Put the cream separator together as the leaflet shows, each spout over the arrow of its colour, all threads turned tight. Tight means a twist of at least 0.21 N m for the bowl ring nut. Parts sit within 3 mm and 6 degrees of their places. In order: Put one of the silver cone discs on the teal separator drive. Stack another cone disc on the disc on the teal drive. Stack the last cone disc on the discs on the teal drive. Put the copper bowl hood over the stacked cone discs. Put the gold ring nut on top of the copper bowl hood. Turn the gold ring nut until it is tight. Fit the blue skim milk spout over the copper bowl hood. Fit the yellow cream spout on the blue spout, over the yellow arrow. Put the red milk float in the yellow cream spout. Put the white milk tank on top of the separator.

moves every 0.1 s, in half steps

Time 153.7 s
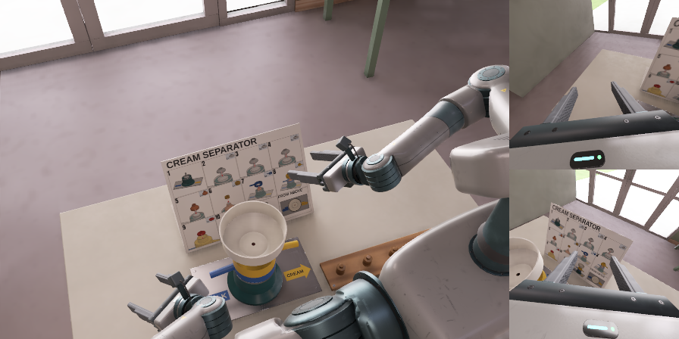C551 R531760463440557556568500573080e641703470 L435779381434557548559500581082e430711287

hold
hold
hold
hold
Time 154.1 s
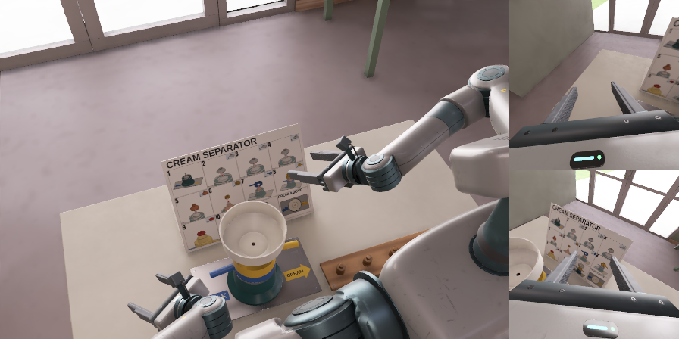C551 R531760463440557556568500573080e641703470 L435779381434557548559500581082e430711287

done
